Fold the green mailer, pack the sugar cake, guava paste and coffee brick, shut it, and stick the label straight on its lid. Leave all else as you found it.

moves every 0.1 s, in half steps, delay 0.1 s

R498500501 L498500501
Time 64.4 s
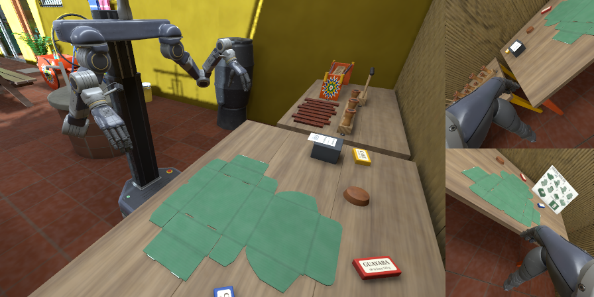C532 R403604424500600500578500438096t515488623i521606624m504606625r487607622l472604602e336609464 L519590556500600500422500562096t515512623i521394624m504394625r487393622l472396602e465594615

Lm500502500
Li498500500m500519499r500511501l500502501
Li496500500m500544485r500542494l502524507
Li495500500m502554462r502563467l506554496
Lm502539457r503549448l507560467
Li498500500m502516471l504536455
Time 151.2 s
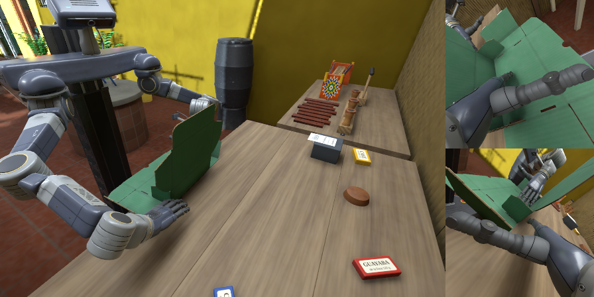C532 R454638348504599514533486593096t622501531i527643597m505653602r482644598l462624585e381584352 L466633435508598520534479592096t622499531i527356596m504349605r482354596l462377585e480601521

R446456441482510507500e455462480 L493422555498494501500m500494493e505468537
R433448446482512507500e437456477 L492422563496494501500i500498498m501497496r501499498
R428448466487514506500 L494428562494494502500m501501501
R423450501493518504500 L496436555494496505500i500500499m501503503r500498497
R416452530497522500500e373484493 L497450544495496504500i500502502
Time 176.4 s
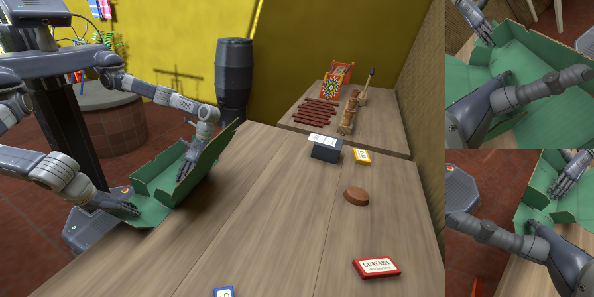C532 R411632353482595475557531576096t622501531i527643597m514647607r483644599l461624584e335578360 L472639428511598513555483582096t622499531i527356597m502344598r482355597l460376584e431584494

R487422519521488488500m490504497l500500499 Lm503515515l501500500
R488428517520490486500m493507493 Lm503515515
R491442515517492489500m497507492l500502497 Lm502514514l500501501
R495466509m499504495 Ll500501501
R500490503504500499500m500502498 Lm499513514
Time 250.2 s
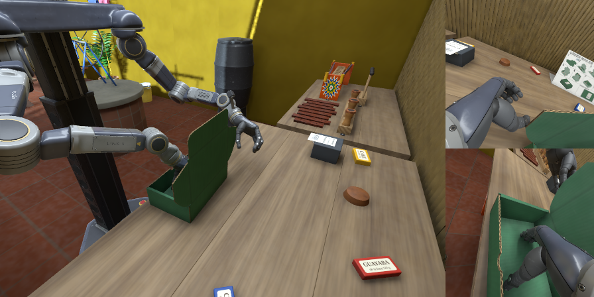C532 R468635403494600496587507548096t515488623i521606624m504604625r487607622l472604602e392559343 L520607422484551415402498517042t515482625i521424625m504425625r487424622l473422609e443588520

Rm499505501 L450494515494518487500
Rm499506501 L449492513497520490500
L448490506498524494500
Rm499507501 L448486496500528497500t500503500
L452482482502524499500t501505500
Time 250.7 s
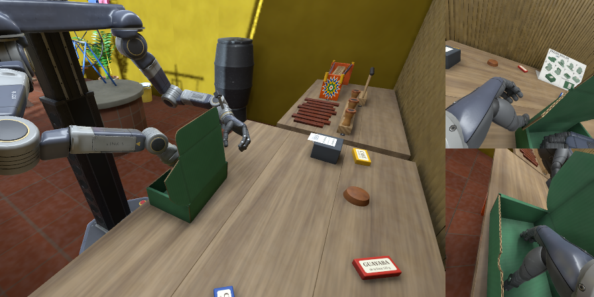C532 R468635403495600496587507548096t515488623i521606624m504604625r487607622l472604602e392559343 L505605424472549417407509536038t514477624i521424625m504425625r487424622l473422609e433593522

Rm500508500 L457480470503518500500t502508500e515490506
L461482459501510502500t503509501e517492502
Rm500509500 L468482454
Rm499509500 L472484450t503505501
Rm499509500 L476486455t503502500
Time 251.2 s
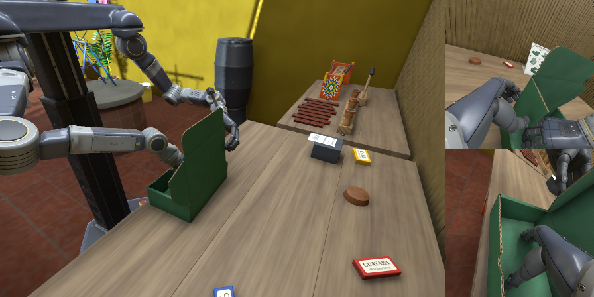C532 R468635403495600496587506548096t515488623i521606624m504604625r487607622l472604602e391559343 L495601416464550421412509546045t514484624i521424625m504425625r487424622l473422609e436592522

Rm499510500 L486492473500500500500t502493500i500502500m500501500r500506500l500506500
Rm499510499 L494498489t501489499i500503500m500502500
Li500504500
Rm499511499 L500500500t500491499i500506499m500504499r500503499l500502500
Lt500491499m500504499l500503500
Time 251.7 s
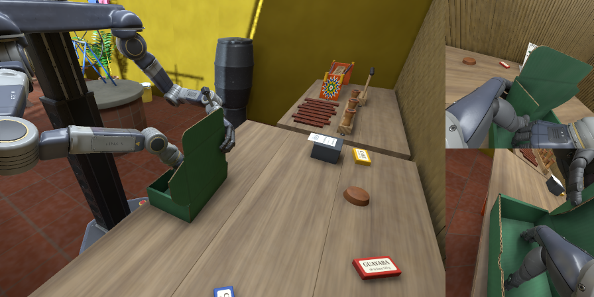C532 R467635403495600496587506548096t515488623i521606624m504605626r487607622l472604602e391559343 L492599410464550422412509546039t515480624i521426625m504425625r487427622l473427609e437592520

Lt501491498i500506499m500504499
Rm499511499 Lt501493499m500503500
Rm499512498 Lt501497500i500503500l500500499
Lt500500501i500502500
Lt500498500i500504500m500503500r501502500
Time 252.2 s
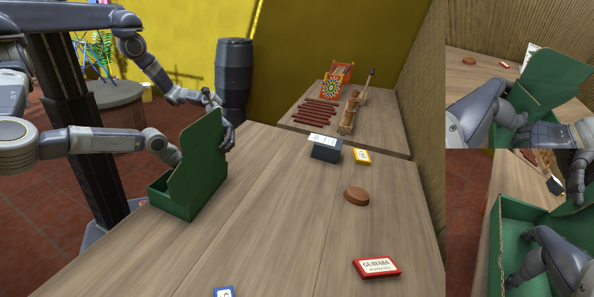C532 R467635403495600496587506548096t515488623i521606624m504605626r487607622l472604602e391559343 L492599410463550421412509546030t515474624i521429625m504429625r487429621l472429609e437592520

L503502497t501488497i500509498m500506498r501504499l500501501
L503506495t501487497i500510498m500506498
L503504495t501485496i499511498m500508498r500504499
L505502496i499510498m500507499r500501500l500501500
L506502498t501490497i499510498m500507499l500501500
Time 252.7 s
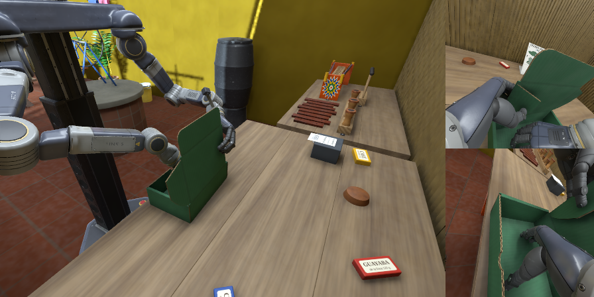C532 R467635403495600496587507548096t515488623i521606624m504609625r487607622l472604602e391559343 L493599409464550421412509546013t515465622i521437624m504436623r488433620l472430610e438592519

Rm500508500 L506502498t501490497i500509497m500506498r500500501l500502500
Rm500507500 L506502498t500490497i500509497m500506498r500501500
Rm500505500 L506502498t500490497i500509497l500502500
Rm500504500 L507500499t500489496m501505499r500502500
Rm500503500 L507502499t500487495i499510497l500502499
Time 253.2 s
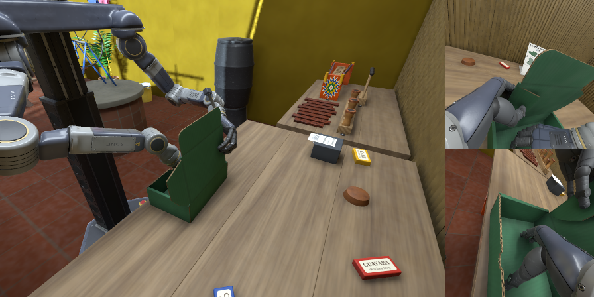C532 R467635403495600496587507548096t515488623i521606624m504611625r487607622l472604602e391559343 L494599408463550421412509546004t515461621i521442623m504441623r488434621l472432610e440591519

Rm500502501 L506502498t500486495i499511497m500506499r500502500
Rm500501501 L504502499t500484494i499512496m500506498r500502500l500502500
Lt500482493i500513495m500507498r500502500
Rm500500501 Lt500481492i500515494m500508497r500502500
Rm500499501 Lt500480491r500503499l500502500
Lt500478490i499516493m501509496
Rm500498501 Lt501477489i498517493r500502500l500502500
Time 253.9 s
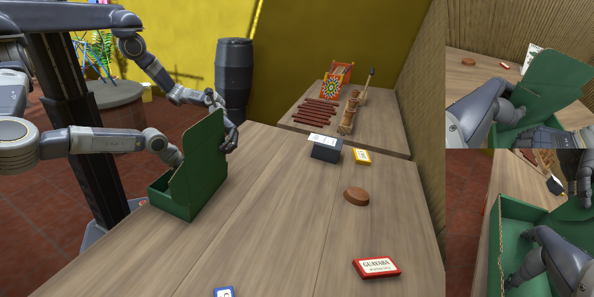C532 R468635403495600496587506548096t515488623i521606624m504610625r487607622l472604602e391559343 L495599408464550421412509546003t515461622i522443624m504443624r488439620l473436609e441591518

Rm500498501 Lt501476489m501509496l500502500
Rm500497501 Lt501475488i499518492m500510496r500502500
Lt501474488i501519492r500502499l500502500
Rm500496502 L500504500t502472486i501520491m500511495r500502499
Rm500495502
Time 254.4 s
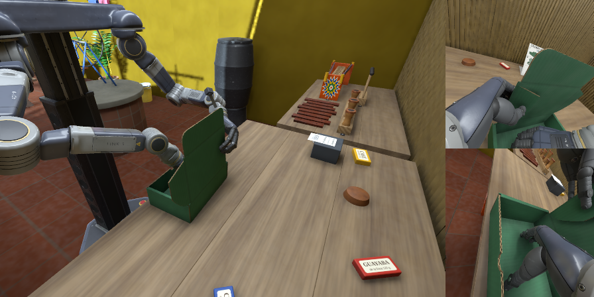C532 R468635403495600496587507548096t515488623i521606624m504609624r487607622l472604602e392559343 L495599408464550421412509546002t515460622i522443624m504443624r488441620l473439609e441591518

Lt500477489i498516493m501509496r500501500l500501500
Lt500492497i499505498m501503499r500501500
Rm500494503 L496504501t500501500i500499500m500499500r500499500l500499500
L493502501t500502500i500498500m500498500r500497500l500497500
Rm501494503 L491502502t499503500i500497500m500497500r500496500l500495500
Rm501493502 L491502502t499504500i500496500m500496500r500495500l500495500
L493502501t499514501i500487500m500488500r500488501l500489500
